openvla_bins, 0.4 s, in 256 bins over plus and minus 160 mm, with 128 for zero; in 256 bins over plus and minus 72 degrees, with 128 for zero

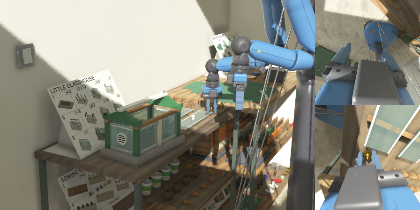R 270 25 2477, 0 96 28, -100 0 -1, 25. L 311 -8 1907, -1 96 28, 8 -28 96, 94. Base. Camera 734, 1 -96 -28

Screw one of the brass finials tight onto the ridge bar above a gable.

128 115 124 128 128 128 0 128 128 128 128 128 128 255 128 128 128
